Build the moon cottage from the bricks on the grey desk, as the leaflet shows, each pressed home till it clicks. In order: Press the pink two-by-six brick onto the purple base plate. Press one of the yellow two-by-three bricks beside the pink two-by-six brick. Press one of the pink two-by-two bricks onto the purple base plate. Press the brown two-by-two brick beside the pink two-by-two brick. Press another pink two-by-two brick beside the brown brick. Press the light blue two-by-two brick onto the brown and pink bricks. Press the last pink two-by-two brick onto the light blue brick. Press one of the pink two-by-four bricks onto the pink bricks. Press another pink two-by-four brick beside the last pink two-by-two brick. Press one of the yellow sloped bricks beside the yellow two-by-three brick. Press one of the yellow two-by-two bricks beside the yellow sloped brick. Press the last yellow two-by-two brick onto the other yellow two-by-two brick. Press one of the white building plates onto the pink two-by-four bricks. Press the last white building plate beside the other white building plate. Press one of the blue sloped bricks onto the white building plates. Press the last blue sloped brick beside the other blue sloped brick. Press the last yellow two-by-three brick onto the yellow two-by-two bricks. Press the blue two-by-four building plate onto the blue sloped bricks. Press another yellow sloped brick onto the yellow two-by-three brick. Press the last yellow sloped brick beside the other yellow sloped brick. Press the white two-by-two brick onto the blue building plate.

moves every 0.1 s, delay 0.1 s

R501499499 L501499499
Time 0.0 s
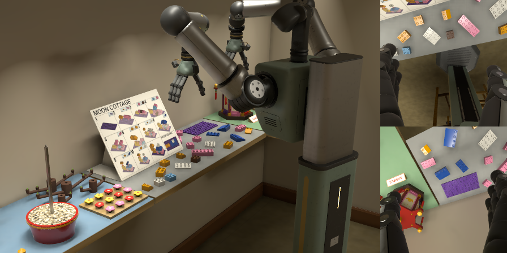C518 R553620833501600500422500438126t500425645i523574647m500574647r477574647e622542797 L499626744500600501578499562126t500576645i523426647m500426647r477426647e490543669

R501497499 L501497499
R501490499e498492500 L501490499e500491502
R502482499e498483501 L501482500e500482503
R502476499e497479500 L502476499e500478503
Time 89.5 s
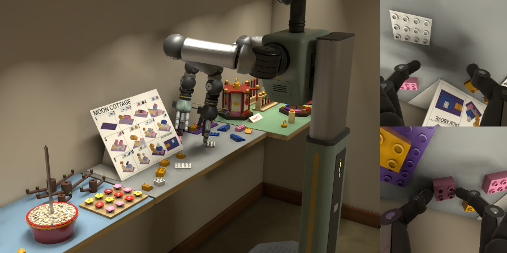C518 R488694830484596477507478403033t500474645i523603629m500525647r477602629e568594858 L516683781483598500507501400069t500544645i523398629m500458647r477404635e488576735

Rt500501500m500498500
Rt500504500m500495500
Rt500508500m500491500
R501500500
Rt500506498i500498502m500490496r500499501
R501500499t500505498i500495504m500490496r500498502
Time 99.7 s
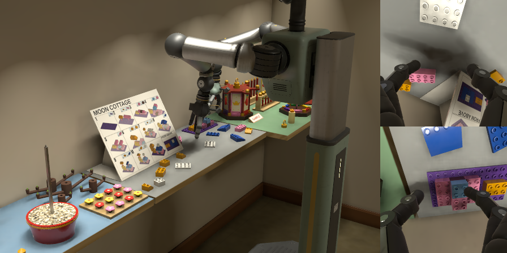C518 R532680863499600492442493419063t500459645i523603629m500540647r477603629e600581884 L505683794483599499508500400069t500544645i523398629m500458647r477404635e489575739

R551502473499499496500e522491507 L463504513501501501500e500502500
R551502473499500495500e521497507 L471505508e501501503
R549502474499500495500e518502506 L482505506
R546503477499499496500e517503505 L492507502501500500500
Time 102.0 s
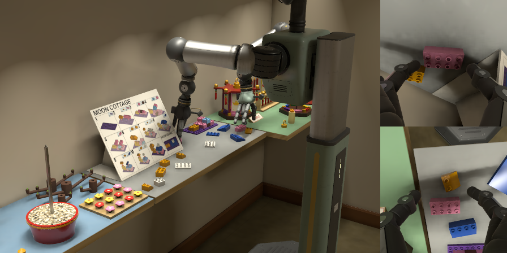C518 R574685842514599489444499417069t500456645i523603629m500543647r477603629e617582890 L486690802483598499508500400069t500544645i523398629m500458647r477404635e490580741

L501510498
L501507499
hold
L500501499
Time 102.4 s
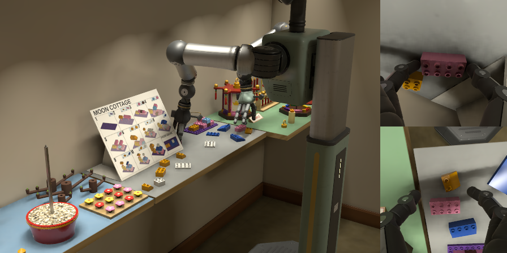C518 R574685842514599489444499417069t500456645i523603629m500543647r477603629e617582890 L486694802483598499508500400069t500544645i523398629m500458647r477404635e490583742

hold
hold
Lt500498500m500502500r500494495
Lt500494500m500505500
Lt500491500m500509500r500494495
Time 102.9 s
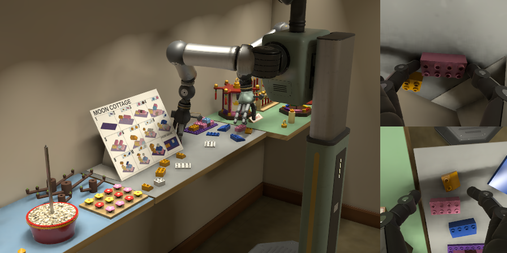C518 R574685842514598489444499417069t500456645i523603629m500543647r477603629e617582890 L486694802483598499508500400069t500544645i523398629m500458647r477403634e490583742

Lt500489500m500511500
Lt500491499i500502502m500515498r500500499
Lt500478495i500506505m500534490r500503503
Lt500466489m500551477r500506505
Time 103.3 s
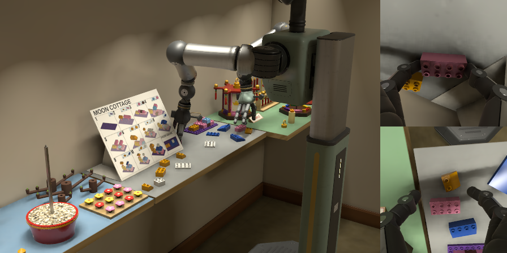C518 R574685842514598489444499417069t500456645i523603629m500543647r477603629e617582890 L486694802483598499508500400059t500539645i523398629m500462647r477398630e490583742

Lt500465489i500506505m500551477r500506505
Lt500463488i500506505m500552476r500506505
Li500506505r500506505
Li500507505r500507505
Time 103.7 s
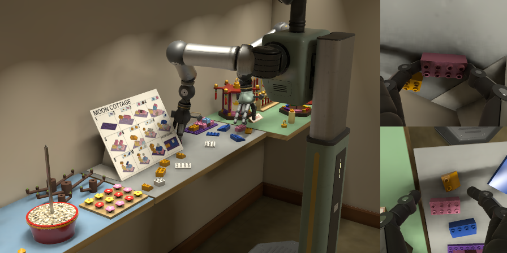C518 R574685842514598489444499417069t500456645i523603629m500543647r477603629e617582890 L486694802483598499508500400057t500538645i523404635m500464646r477404635e490583742

hold
hold
L500496499i500503502
L501492500501501500500i500504502
